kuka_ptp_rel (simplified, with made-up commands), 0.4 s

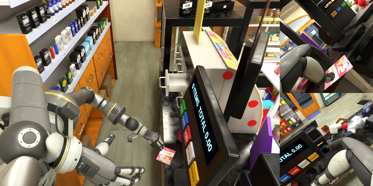R joints 128 53 -59 132 -87 97 -27, 421 -104 1387, 43 74 -52, 69 -64 -35, 81, tips 13 -10 103, 18 89 104, 3 90 105, -11 90 102, -24 88 86. L joints 1 66 -25 101 29 3 25, 519 339 842, 48 -17 -86, -78 37 -51, 22, tips 13 -23 104, 20 -57 105, 5 -57 105, -8 -34 55, -18 -33 49. Torso joints 261. Camera 478 -373 1755, -6 80 -59, 100 6 -2

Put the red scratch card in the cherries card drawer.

L: PTP_REL {A1 -2.12, A2 -6.12, A3 -0.16, A4 -10.88, A5 -3.00, A6 24.00, A7 -1.48}
L: GRIP(26.4)
L: SET_index({index_x -1.0, index_y 0.3, index_z -0.5})
L: SET_middle({middle_x 0.0, middle_y 0.9, middle_z -0.2})
L: SET_ring({ring_x 0.0, ring_y 0.0, ring_z 1.6})
